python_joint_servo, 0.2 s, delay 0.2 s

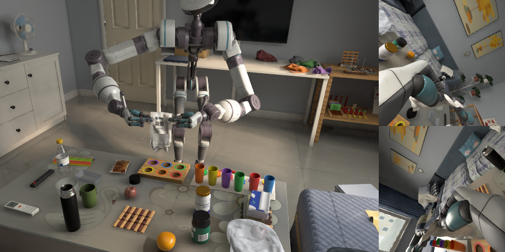R joints 66 71 -63 102 34 18 127, 719 -277 360, 20 98 -3, 96 -20 -17, 0, tips 20 48 154, 25 64 155, 9 56 79. L joints 57 23 -45 102 55 -19 77, 719 -158 361, -2 -100 0, -98 2 17, 0, tips 14 -51 152, 26 -63 155, 9 -56 79. Torso joints 347. Camera 2145 -167 967, -91 7 -41, 6 100 3
right.servo_j([1.151, 1.242, -1.103, 1.789, 0.592, 0.320, 2.213])
right.gripper.move(0.000)
right.move_thumb(0.020, 0.048, 0.154)
right.move_index(0.025, 0.064, 0.155)
right.move_middle(0.009, 0.056, 0.079)
left.servo_j([0.991, 0.398, -0.787, 1.779, 0.963, -0.333, 1.337])
left.gripper.move(0.000)
left.move_thumb(0.014, -0.051, 0.152)
left.move_index(0.026, -0.063, 0.155)
left.move_middle(0.009, -0.056, 0.079)
torso.move(0.347)

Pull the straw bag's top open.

right.servo_j([0.998, 1.250, -0.910, 1.883, 0.748, 0.109, 2.095])
right.move_thumb(0.026, 0.086, 0.136)
right.move_index(0.032, 0.028, 0.136)
right.move_middle(0.009, 0.056, 0.078)
left.servo_j([0.863, 0.269, -0.620, 1.853, 0.687, -0.550, 1.507])
left.move_thumb(0.025, -0.083, 0.138)
left.move_index(0.032, -0.030, 0.137)
